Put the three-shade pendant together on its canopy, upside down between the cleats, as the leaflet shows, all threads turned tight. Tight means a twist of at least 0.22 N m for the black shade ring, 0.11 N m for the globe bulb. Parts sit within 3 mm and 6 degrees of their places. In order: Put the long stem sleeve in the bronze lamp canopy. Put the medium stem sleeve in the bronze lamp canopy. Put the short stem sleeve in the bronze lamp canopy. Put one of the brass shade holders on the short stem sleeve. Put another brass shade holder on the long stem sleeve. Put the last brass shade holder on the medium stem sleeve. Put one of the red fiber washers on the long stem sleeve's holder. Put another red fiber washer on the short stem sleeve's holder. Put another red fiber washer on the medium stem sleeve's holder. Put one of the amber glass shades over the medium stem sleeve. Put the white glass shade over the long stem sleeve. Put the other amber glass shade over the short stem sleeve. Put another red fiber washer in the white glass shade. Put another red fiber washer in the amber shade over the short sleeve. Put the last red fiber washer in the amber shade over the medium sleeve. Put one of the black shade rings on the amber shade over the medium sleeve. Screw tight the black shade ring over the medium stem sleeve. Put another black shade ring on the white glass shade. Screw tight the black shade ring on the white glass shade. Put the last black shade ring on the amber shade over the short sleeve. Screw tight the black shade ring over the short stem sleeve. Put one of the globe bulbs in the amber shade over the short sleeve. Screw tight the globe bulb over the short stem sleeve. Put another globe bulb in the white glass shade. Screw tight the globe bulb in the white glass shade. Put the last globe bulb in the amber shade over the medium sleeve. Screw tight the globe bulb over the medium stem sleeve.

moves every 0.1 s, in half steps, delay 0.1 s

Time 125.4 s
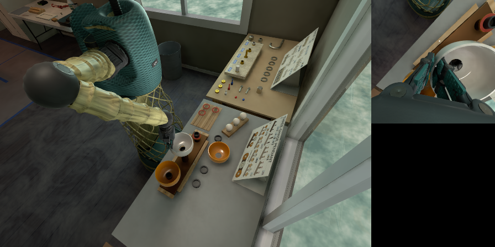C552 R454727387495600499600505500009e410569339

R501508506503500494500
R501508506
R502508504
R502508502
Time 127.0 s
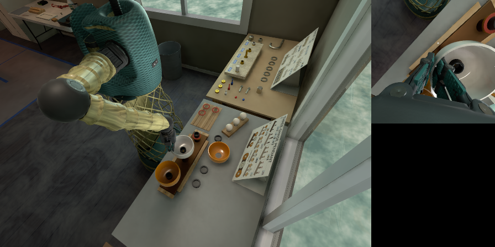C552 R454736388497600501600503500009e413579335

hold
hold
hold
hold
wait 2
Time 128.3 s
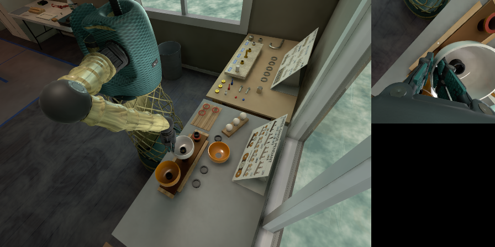C552 R454737388497600501600503500021e413580335

R500498502
R500480502e485484505
R502454502e475460514
R506434503e475438526
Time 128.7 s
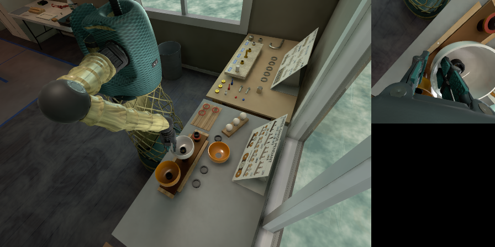C552 R454736388497600501600503500030e412578335

R514424503500500500506e479428532
R548434507e509440535
R585452511e549460535
R615474514498500500500e579484532
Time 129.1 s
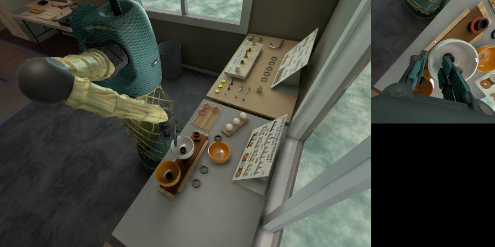C552 R458721388498600501600502500036e408565341

R629488515498500498500e590500527
R627502517e594514523
R625512517500500496500e596524524
R615534516e596538522
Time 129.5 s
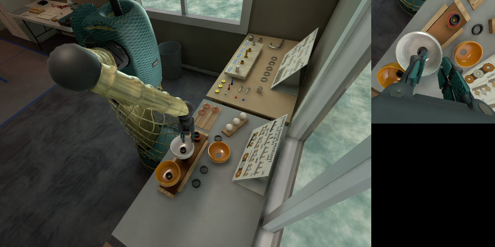C552 R484718391498600500600502500036e427564348

R603558512500500496500e597552518
R578588508e595568516
R552610505e593582515
R528614503e577582512
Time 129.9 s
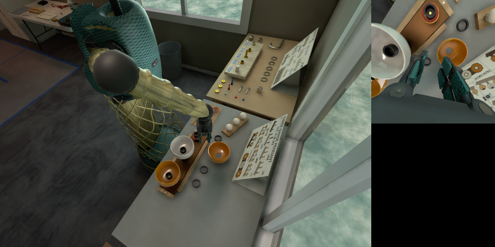C552 R506730394499600500600501500036e449575352

R514608501e563576510
R506584501e544560506
R500558500e528542505
R498530498e512522501
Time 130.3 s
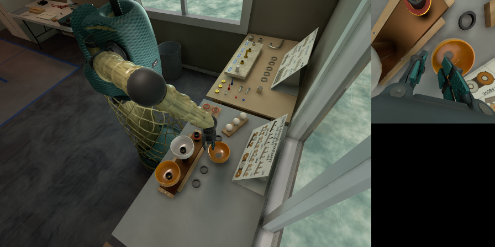C552 R510752394499600500600501500036e463591355

R498512500
hold
hold
R498520500
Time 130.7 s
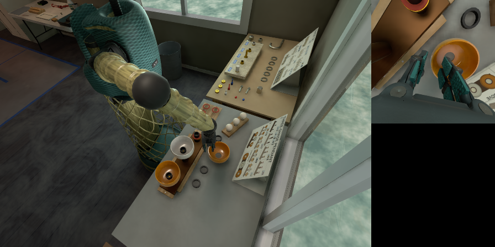C552 R510756394500600500600500500036e464594355

R498542500
R500560500e524548502
R502562500
R500552500
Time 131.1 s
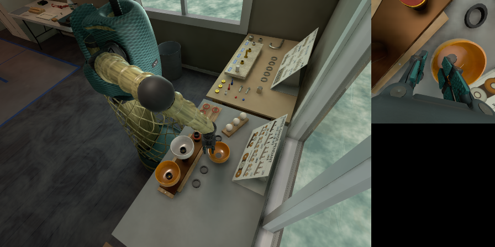C552 R510763394500600500600500500036e468600356

R498534500
R500516500
R500504500500500498464
hold
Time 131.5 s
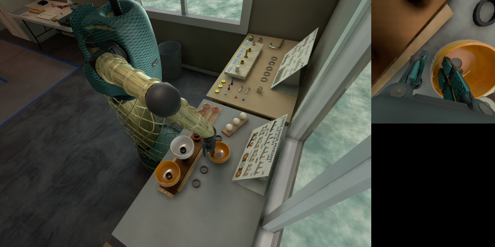C552 R510772394500600500600500500036e471606357

hold
hold
R500498502
hold
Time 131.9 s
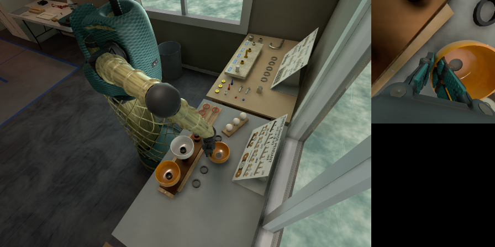C552 R510772394500600500600500500010e471606356

hold
hold
R500472502e486476495
R499442506e479456494
R498410522e476430502
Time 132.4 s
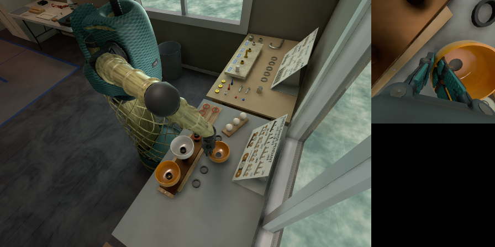C552 R510768394500600500600500500010e470605356

R494392544e475414510
R487390567e484416522
R478400582500500502500e491422529
R459416588500500504500e497432534
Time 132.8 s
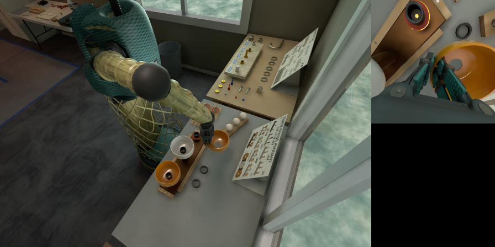C552 R508747404500600500600500500010e466588358

R439430588500500504500e497440532
R412452574502500504500e492456519
R392476552502500504500e486478501
R389506527e484510480
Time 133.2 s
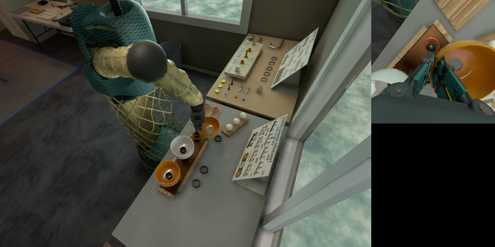C552 R493734421497600499600503500010e465575364

R401526508e483536466
R436536500502500502500e491546469
R468536499
R488522501
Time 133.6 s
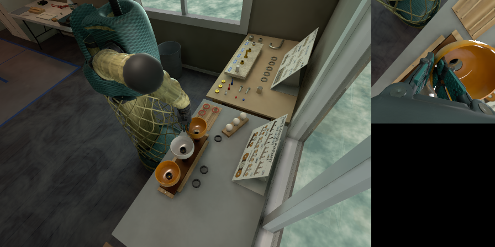C552 R475740423496600500600504500010e462580359

hold
hold
R500498500
hold
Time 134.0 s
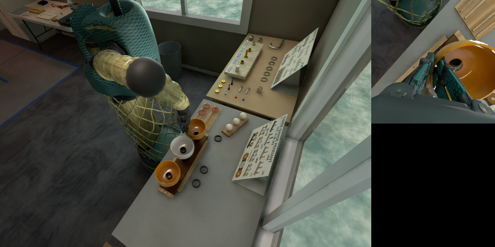C552 R474742423495600500600505500010e463584358

hold
hold
R500498500
hold
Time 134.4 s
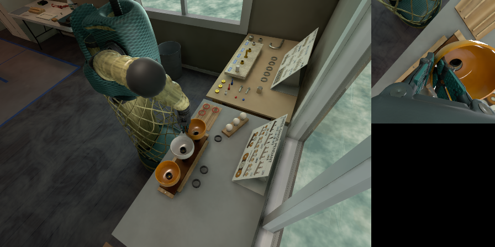C552 R474742423495600500600505500010e463584358

hold
hold
R502500502498500498500
R504504504
R505506507
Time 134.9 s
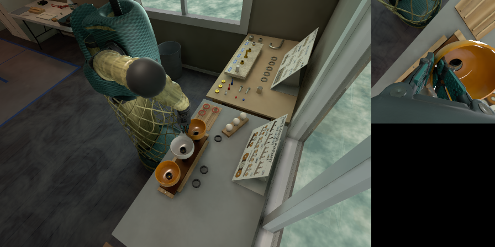C552 R475742423496600500600504500010e463584358

R505506507500500496500
R506506505
R502508502
R502508502
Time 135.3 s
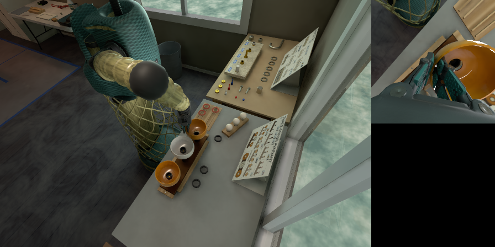C552 R476744424497600499600503500010e464587358

R500508502
R500508502
R500510500
R500510500
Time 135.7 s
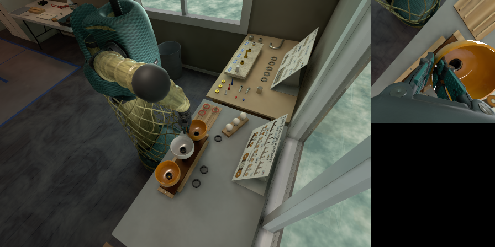C552 R476746424497600500600503500010e465589358

R500510500
R500508500
R500508500
R500508500
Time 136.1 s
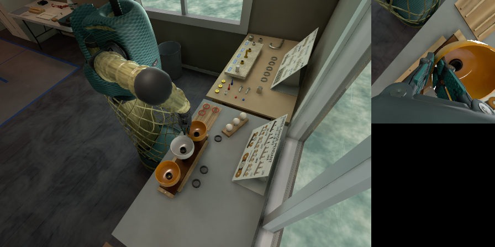C552 R476749424497600500600503500010e466592357

R502510502
R502510502
R500508500
hold
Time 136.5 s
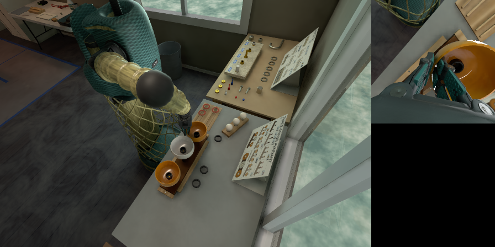C552 R476751424497600500600503500010e467594357

R500498500
hold
hold
hold
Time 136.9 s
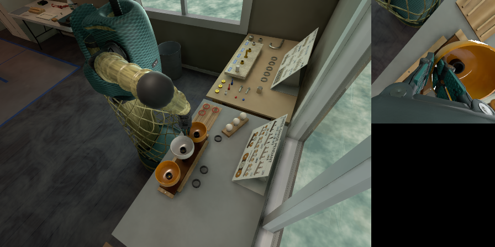C552 R476752424497600500600503500010e467595357

hold
hold
R500498502500500500520
hold
hold
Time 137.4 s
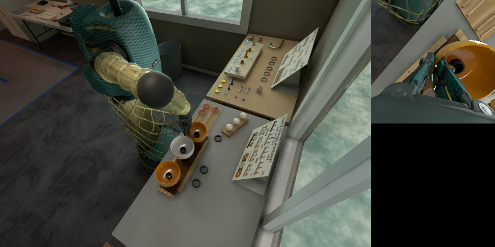C552 R476752424496600500600504500012e468595357

R500500500
hold
R500482500
R500456502
